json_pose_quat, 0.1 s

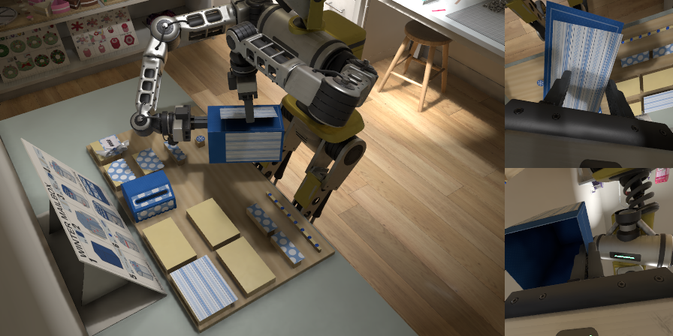R 336 -9 165, -87 50 -1, -50 -87 0, 2. L 298 102 263, -7 6 -100, 50 87 2, 55. Base. Camera 854 924 1018, -41 -59 -70, -83 56 2
{"right": {"position": [0.336, -0.009, 0.165], "rotation": [0.184, -0.685, 0.183, 0.681], "gripper": 0.002}, "left": {"position": [0.298, 0.102, 0.263], "rotation": [0.040, -0.259, -0.965, -0.021], "gripper": 0.055}, "base": [0.000, 0.000, 0.000]}

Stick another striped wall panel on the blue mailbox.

{"right": {"position": [0.335, -0.009, 0.165], "rotation": [0.184, -0.685, 0.182, 0.681], "gripper": 0.000}, "left": {"position": [0.298, 0.101, 0.266], "rotation": [0.038, -0.256, -0.965, 0.029]}}
